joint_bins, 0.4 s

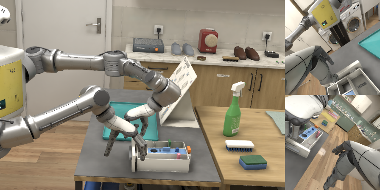R joints 73 43 -48 85 -118 75 -149, 711 -64 134, 1 1 -100, 93 37 2, 104, tips 9 -10 133, 25 112 135, 7 113 135, -11 113 131. L joints 90 33 -73 57 132 -108 -105, 660 113 114, -7 0 -100, 90 44 -6, 22, tips 14 -24 134, 17 -78 135, 7 -47 80, -11 -44 71. Torso joints 645. Base. Camera 1211 -1119 760, -37 87 -33, 91 41 6

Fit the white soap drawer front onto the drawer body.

128 128 128 127 128 128 128 255 128 128 128 128 128 128 128 128 128 128 128 128 142 144 133 162 148 133 158 57 128 128 128 128 128 128 128 128 128 128 128 128 127 128 128 128
